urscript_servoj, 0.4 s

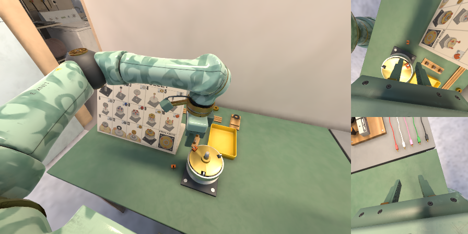R joints 108 83 -100 126 124 -136 3, 367 -458 182, 1 -42 -91, -100 2 -2, 46. L joints 101 23 -89 109 139 -122 53, 400 77 182, -6 12 -99, 97 26 -3, 33. Torso joints 322. Base. Camera 149 28 521, 67 25 -70, 35 -94 0
servoj([1.8931, 1.4401, -1.7368, 2.2041, 2.1608, -2.3727, 0.0522]) # right
rq_move(148) # right
servoj([1.7666, 0.4055, -1.5523, 1.9111, 2.4255, -2.1224, 0.9306]) # left
rq_move(179) # left
set_torso([0.322])
set_base([0.000, 0.000, 0.0000])

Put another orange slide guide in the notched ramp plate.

servoj([1.8934, 1.4397, -1.7367, 2.2043, 2.1612, -2.3730, 0.0530]) # right
servoj([1.8624, 0.4531, -1.7442, 1.8539, 2.5093, -1.9305, 1.4162]) # left
set_base([0.000, 0.000, -0.0004])
